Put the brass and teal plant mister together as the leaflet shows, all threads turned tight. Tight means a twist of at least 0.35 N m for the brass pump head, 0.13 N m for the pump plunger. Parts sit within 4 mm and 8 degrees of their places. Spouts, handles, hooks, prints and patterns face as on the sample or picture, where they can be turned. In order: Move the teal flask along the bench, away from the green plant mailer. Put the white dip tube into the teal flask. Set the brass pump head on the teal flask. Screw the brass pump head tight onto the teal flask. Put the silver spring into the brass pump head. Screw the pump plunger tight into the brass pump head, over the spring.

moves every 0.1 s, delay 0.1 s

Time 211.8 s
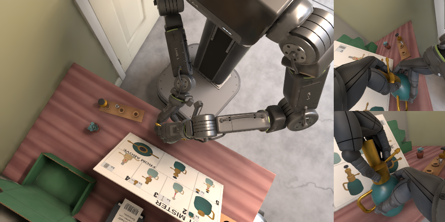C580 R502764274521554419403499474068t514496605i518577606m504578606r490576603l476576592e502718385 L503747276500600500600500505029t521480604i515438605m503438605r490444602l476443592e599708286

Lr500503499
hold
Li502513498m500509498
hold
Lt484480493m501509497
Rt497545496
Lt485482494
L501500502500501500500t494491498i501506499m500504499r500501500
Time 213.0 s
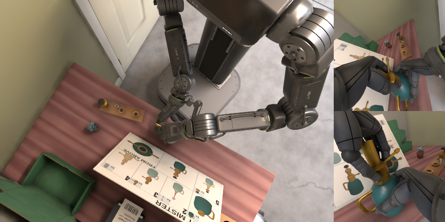C580 R502764274522554419404499473068t513496605i518577606m504578606r490577603l476576592e502718386 L503747276500600501600500509031t523480604i515436606m503437605r490444602l476443592e599708287

L499492502500487500500t499503500i500498500m500498500r500497500l500496500
L500481502500491500500t497510501i501491500m500492500r500487500l500487500
L500469502500492500500t494515501i501486500m500488500r500483500l499482499
L500459501499491500500t493513500i502489500m500490500l501485498
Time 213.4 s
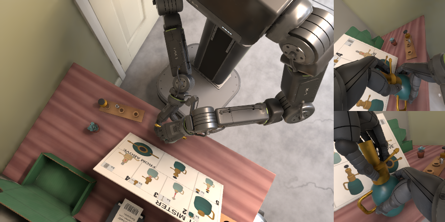C580 R502764274523554419404500472068t512497605i518577606m504578606r490577603l476576592e501718386 L503744276500600500597500525044t520487605i516431605m503431605r489435602l476433593e598710291

L500453501499490500500i501495500r500491500e490498487
L500455502500491500500t497503500i501500500m500499500e491492476
L500464501500493500500e495487466
L501477501e498486470
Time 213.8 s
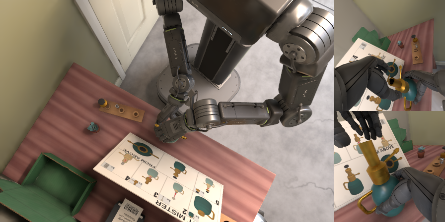C580 R502764274524554419404500472068t512497605i518577606m504578606r490577603l476576592e501718386 L503730276500600500594500535062t514498605i517423605m503423605r489423602l477424591e596710289

Lt499500500e499490480
L500495501500499500500
hold
L500499502
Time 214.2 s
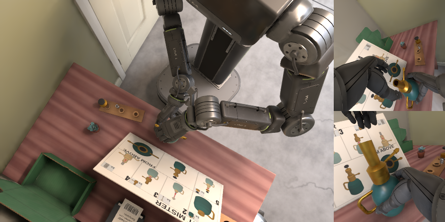C580 R502764274524554419404500472068t512497605i518577606m504578606r490577603l476576592e501718386 L503726276500600500593500537062t513498605i518424605m503423605r489423602l478424591e595707281

hold
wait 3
Lt500502500i500498500m500505499r500501500
Lt500505500i498494500m500519492r500514497l500503501
Lt500509499i496490499m501536475r501536483l503527499
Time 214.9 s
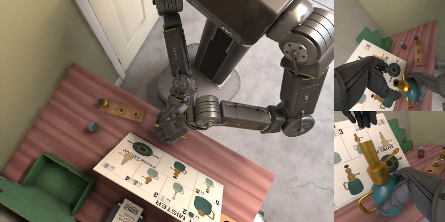C580 R502764274524554419404500472068t512497605i518577606m504578606r490577603l476576592e501718386 L503726276500600500593500537062t513498605i518423605m503424605r489423602l478424591e595707281

Rt500545496i498474498 Lt500510499i496490499m502533463r502539466l505543481
Lt500508499m502519470r502527458l504537462
Ll501516464
Lm500502494l500501478
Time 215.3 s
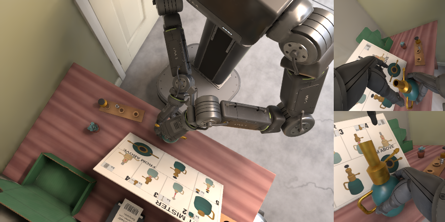C580 R502764274524554419404500472068t512497605i518577606m504578606r490577603l476576592e501718386 L503726276500600500593500537059t513509604i513411604m505463570r491465570l482467574e595707281

Lm500500495r500500496l500499494
Ll501500498
L498500502t500492501i500508501l501499497
L494503503502501501500t500486501i500514501e497499496
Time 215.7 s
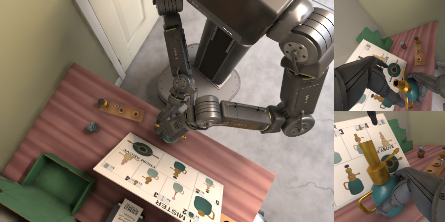C580 R502764274524554419404500472068t512497605i518577606m504578606r490577603l476576592e501718386 L503726276500600500593500537060t513510603i513411604m505463563r491467556l482468553e595707281

L487507505504503502500t500485501i500515501e493497491
L476514509508505503500t500488500i500513500e486498490
L465520513511507504500t499488500i499513500e478502495
L455526516515509505500t500487500i500512500
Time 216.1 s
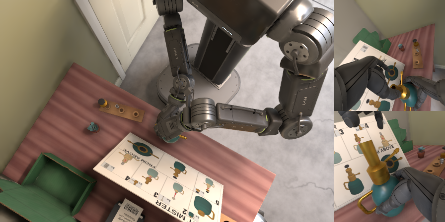C580 R502764274524554419404500472068t512497605i518577606m504578606r490577603l476576592e501718386 L498729278498600505594500534034t513493605i513430605m505463562r491466555l482467550e593706279

L448530518517511505500t500491500i500505500
L444532519519512505500t501488498i501512498m500500499r500500499l500500499
L442533520519512505500t500501500i500503500m500501500r500499500l500501500
L442533520520512505500t500498500m500500501
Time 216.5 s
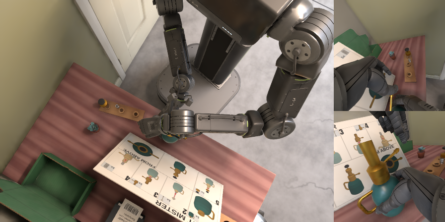C580 R502764274524554419404500472068t512497605i518577606m504578606r490577603l476576592e501718386 L482739283496597524597499522014t513480604i513442605m505463562r492466555l482467550e582708279

L441533520520511505500t501489498i501511498m500500499r500500499l500500499
L441533520520511504500t500501500i499499500m500499500r500501500l500499500
L442533520519511503500t499501500
L447532518517510502500t499505501m500500501r500500501l500500501
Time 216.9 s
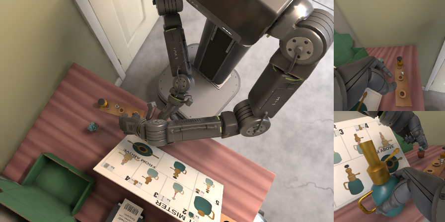C580 R502764274524554419404500472068t512497605i518577606m504578606r490577603l476576592e501718386 L463749290496589546600499509010t513477604i513446604m505463562r492467555l482467549e564708281

L455530516514509502500
Rt501545496 L470525512510506501500
L484519508
L494512505
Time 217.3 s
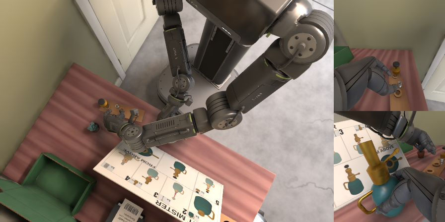C580 R502764274524554419404500472068t512497605i518577606m504578606r490577603l476576592e501718386 L449758295501580559600500499015t512480604i512441605m505463563r492466556l482467550e542703286

hold
hold
hold
hold
hold
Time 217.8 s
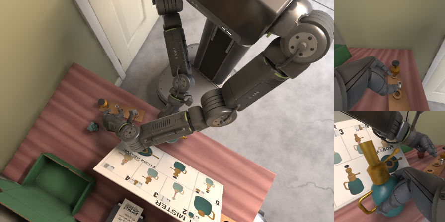C580 R502764274524554419404500472068t512497605i518577606m504578606r490577603l476576592e501718386 L449761295501580560600500499015t512480604i512441605m505463563r492466556l482467550e538701288

hold
L501503504e500499499
L502507508e500500499
L502513511e498499501
L502516513e496499503
L501515513e494498504
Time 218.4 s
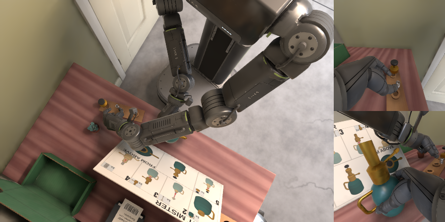C580 R502764274524554419404500472068t512497605i518577606m504578606r490577603l476576592e501718386 L449763297501580560600500499015t512480604i512441605m505463563r492466556l482467550e538701287

L501512511e495498504
L501507507e496498503
Le498498501
hold
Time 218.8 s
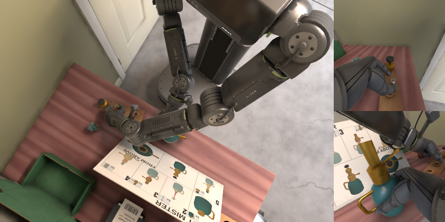C580 R502764274524554419404500472068t512497605i518577606m504578606r490577603l476576592e501718386 L449767301501580560600500499015t512480604i512441605m505463563r492466556l482467550e536700289

hold
hold
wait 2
Lt500495500i500504500
hold
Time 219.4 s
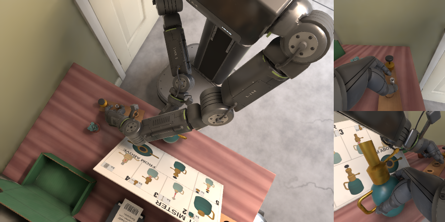C580 R502764274524554419404500472068t512497605i518577606m504578606r490577603l476576592e501718386 L449767301501580560600500499015t512480604i512441605m505463563r492466556l482467550e536700289

Lt500495500i500504500
Lt500496500i500504500
Lt500497500i500504500
Lt500496500i500504500
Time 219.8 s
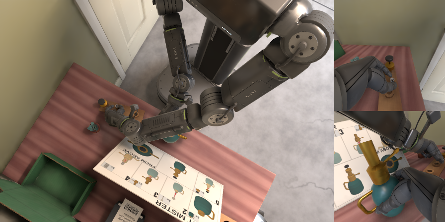C580 R502764274524554419404500472068t512497605i518577606m504578606r490577603l476576592e501718386 L449767301501580560600500499008t513475604i513445605m505463562r492466556l482467550e536700289

Lt500496500i501505500
Lt500496500i501504500
hold
Lt500496499i500504499
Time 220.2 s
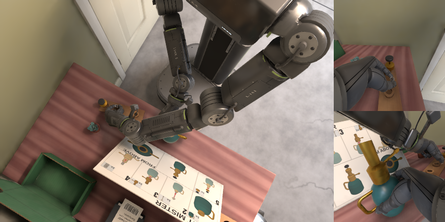C580 R502764274524554419404500472068t512497605i518577606m504578606r490577603l476576592e501718386 L449767301501580560600500499002t513471605i513450606m505463562r492466556l482467550e536700289

Lt501492497i501508497m500500498r500500498l501500498
Lt501488496i501512496m500500497
L500496501t501489496i502511496r500500497
L500490501t501488496i502512496m500500497l501500498e506500492
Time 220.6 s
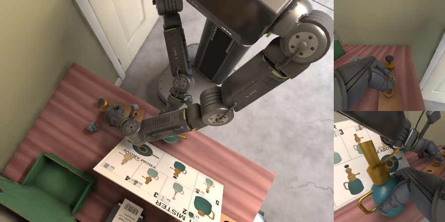C580 R502764274524554419404500472068t512497605i518577606m504578606r490577603l476576592e501718386 L449767301501580560600500499001t513470604i513451605m505463561r492466554l482467549e536700289

L502480499500499500500r500500498e515501483
Rt502545496 L505468498500498500500m500500497r500500498l500500498
L515459493500495500500
L530455488500490500500m500500497r500500498l500500498
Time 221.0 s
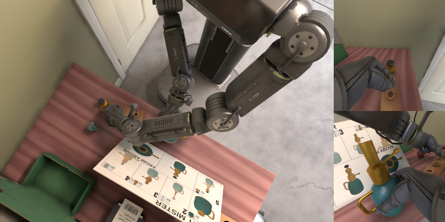C580 R502764274524554419404500472068t513497605i518577606m504578606r490577603l476576592e501718386 L449761300500580560600500501000t513470604i513451605m506463557r492467551l482467546e540701284

L545456481500485500500e572509469
L555457477501482501500m500500498r500500498l500499498
L559459474501480501500m500500498r500499498
L560459473501480500500
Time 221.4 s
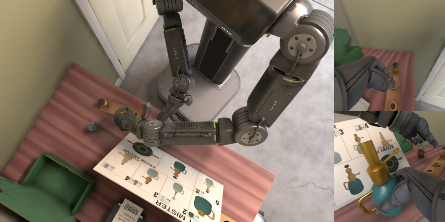C580 R502764274524554419404500472068t513497605i518577606m504578606r490577603l476576592e501718386 L460749295492581559599500514000t513470604i513451605m506463555r492467550l482467545e560703274

L560460472501479500500
L560461472501479500500
L560461472500479500500m500499499r500499499l500499499
L560461473500480500500
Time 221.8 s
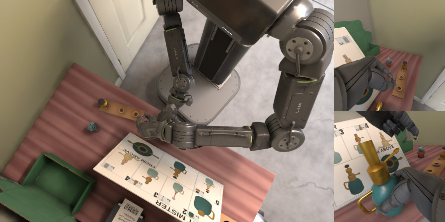C580 R502764274524554419404500472068t513497605i518577606m504578606r490577603l476576592e501718386 L481734285476580555592500539001t513470604i513451605m506463553r492466548l482466544e585701270

L558465474500480500500
L553474476500482500500
L541488482500486500500t502488496r499499499
L525502489
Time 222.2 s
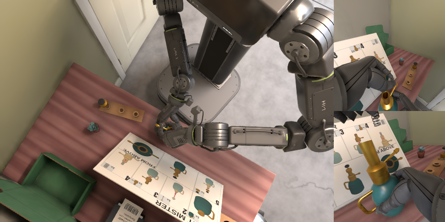C580 R503764274524554419404500472068t513497605i518577606m504578606r490577603l476576592e501718386 L499724276465580549582501558001t513470604i513451605m506462553r492465547l482465543e606694270

L511509495500496499500
hold
hold
L500502501
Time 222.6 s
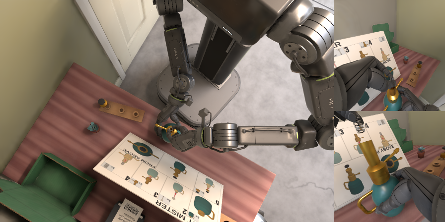C580 R502764274523554419404500472068t513497605i518577606m504578606r490577603l476576592e501718386 L503726274463580547579500562001t513470604i513451605m506462553r491464547l482465543e613691271

hold
hold
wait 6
L500502502499500501500
L500505503498500501500
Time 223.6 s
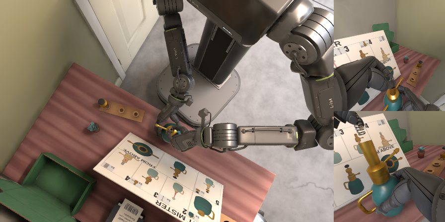C580 R502764274523554419404500472068t513497605i518577606m504578606r490577603l476576592e501718386 L503726274463580547578500562001t513470604i513451605m506462553r491464547l482465543e613691271

L501508503
L500510503498500500500
L500510502
L500510502
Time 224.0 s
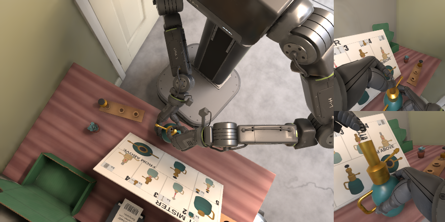C580 R502764274523554419404500472068t513497605i518577606m504578606r490577603l476576592e501718386 L503728274462581546578501562001t513470604i513451605m506462553r491464547l482465543e613692272

hold
L500504501
hold
hold
